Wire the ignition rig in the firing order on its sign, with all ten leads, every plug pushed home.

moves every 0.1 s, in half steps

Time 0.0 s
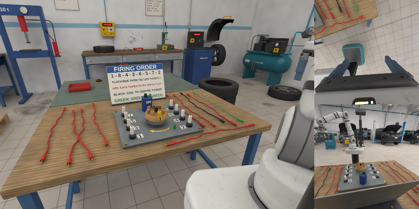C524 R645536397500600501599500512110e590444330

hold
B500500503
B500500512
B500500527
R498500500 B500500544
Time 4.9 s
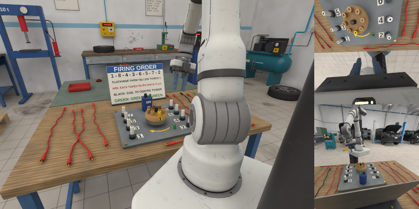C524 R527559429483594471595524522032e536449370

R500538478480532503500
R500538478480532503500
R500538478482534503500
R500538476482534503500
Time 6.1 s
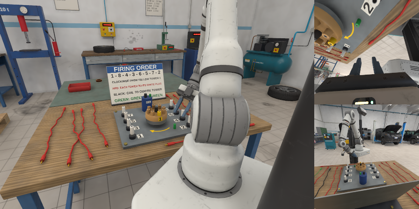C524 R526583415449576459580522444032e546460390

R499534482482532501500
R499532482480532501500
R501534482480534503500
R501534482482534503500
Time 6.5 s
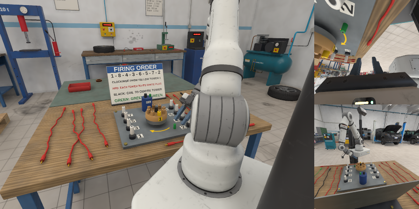C524 R526591411438569462563514423032e552465396

R501532482482532501500
R499534482482532501500
R497536484482532503500
R495532485486526502500
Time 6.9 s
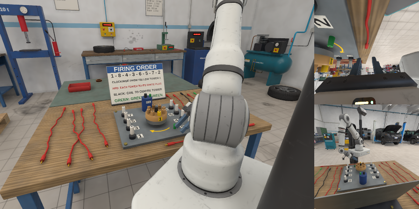C524 R526598407429563469543504410032e558471401

R494528489490518500500
R492520491494510499500
R493512495496504501500
R496506499
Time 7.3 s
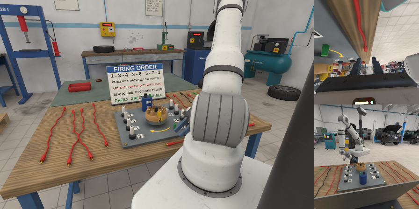C524 R524602406427562471537500407032e561475404

hold
R500500500
hold
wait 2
R483526495502504500500
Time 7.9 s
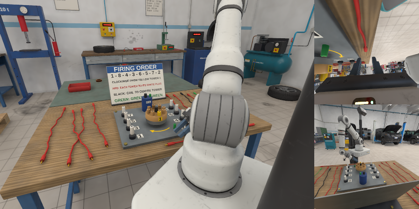C524 R524603406427562472536500407032e561475404

R466550490502508500500
R463552488
R474538490
R485524492
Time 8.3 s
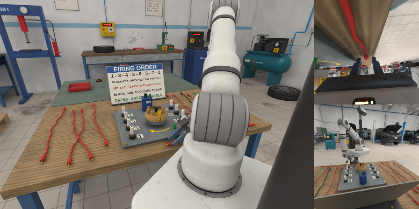C524 R517613403426562474533501406032e559483411

R489516496
R493508497
hold
hold
R500500500500502500468
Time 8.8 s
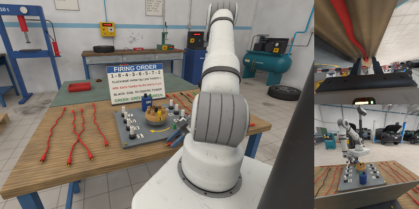C524 R516614403426562474534501406032e558485413

hold
hold
hold
hold
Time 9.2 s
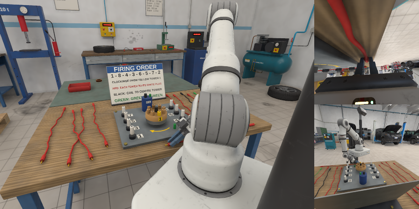C524 R517614403426562475533501406013e558485413

hold
hold
hold
R500482502
R501462504502498500500
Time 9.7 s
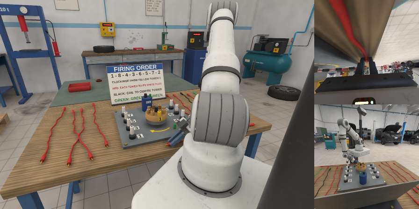C524 R517613403426562475533501405013e558484412

R506440509503496495500
R513426516504494489500
R523414527507492483500
R528408534510490476500
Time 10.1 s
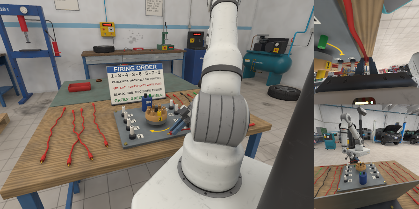C524 R519598407432568474537502407013e553468399

R531406537513490471500
R533406537515490469500
R534406535517492469500
R534404535517492469500
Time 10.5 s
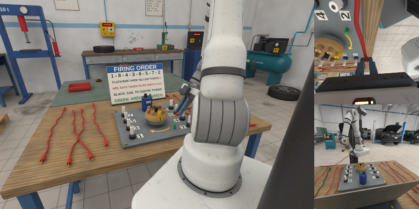C524 R526577414451584479543503410013e545451376

R532404535515490467500
R532404535515490467500
R532404535515490467500
R535402537513490467500
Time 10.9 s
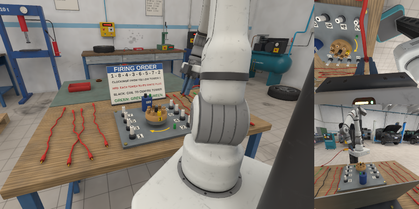C524 R533557422474595486550502413013e539444356

R535402541513490467500
R536406547513492467500
R534412555513492467500
R532420570513492469500
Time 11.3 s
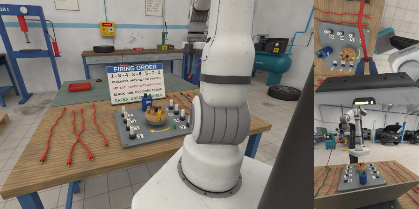C524 R541536431498600494555497417012e537443349

R527438587510492478500
R523456598508494486500
R518478605507496493500
R510494608
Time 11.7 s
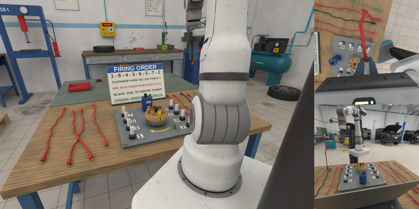C524 R546526451509600501558495419012e537445361

R499514604506498497500
R486534596509498494500
R461554568514498487500
R439564535517498481500
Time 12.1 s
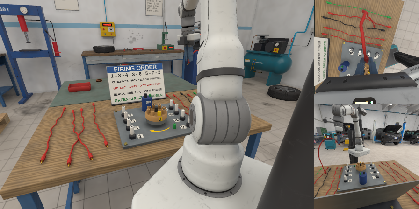C524 R543532470514599506559496419012e535451377

R424566507518498477500
R421566489516498477500
R421566479513498480500
R423566475511498480500
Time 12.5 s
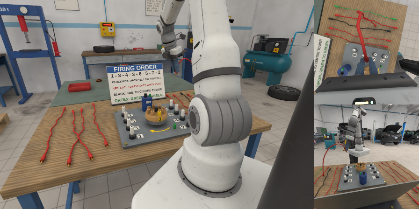C524 R527546470530594517559496419012e526452377

R424566472513498482500
R424566470515498481500
R426564470515498483500
R428564470517496483500
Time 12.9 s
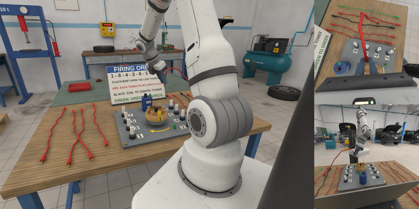C524 R510561464543586527560495420012e515455379

R430568467518494487500
R434570469518492489500
R456562479513494494500
R478552492508496497500
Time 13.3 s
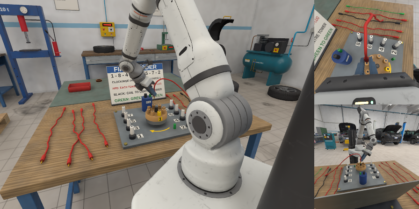C524 R497575458549578539563500422012e503461382

R496534499
R500520500
hold
hold
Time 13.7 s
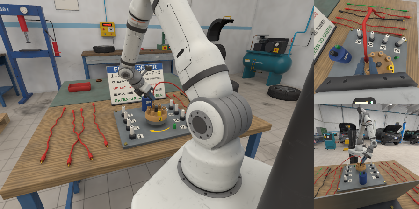C524 R496580458549577541564500423012e501463385

hold
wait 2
R502508502500500502500
R504516501498500502500
R504522501
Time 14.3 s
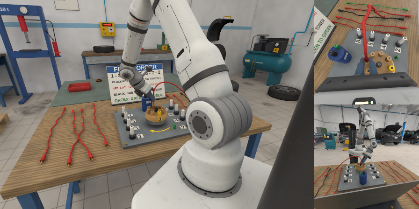C524 R497582458548578540564501423012e501464386

R500522500
R500514500
R500506498500498502500
hold
